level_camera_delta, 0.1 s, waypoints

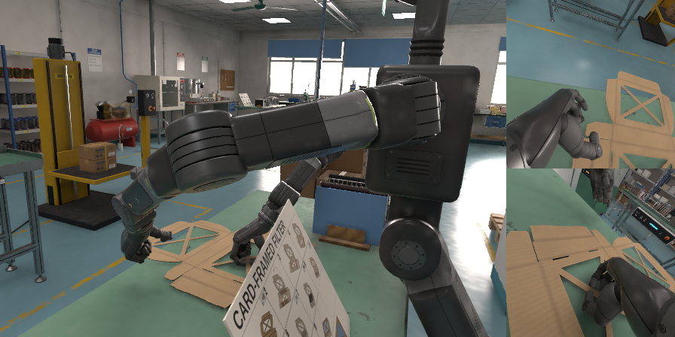R 2 501 911, 2 99 -17, -99 1 -11, 2, tips 18 34 106, 19 56 108, 7 45 62, -10 43 56, -22 42 51. L -227 405 829, 47 62 63, 86 -50 -14, 28, tips 16 -17 107, 16 -77 107, 6 -43 75, -10 -40 66, -21 -39 59. Base. Camera 502, 1 23 97, 100 -4 0

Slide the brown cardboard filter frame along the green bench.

R500502500500500500502t500498500i500501500m500499501r500500500l500500500 L500500500500501501499t500500500i500501500m500500500r500500500l500500500 B500500500
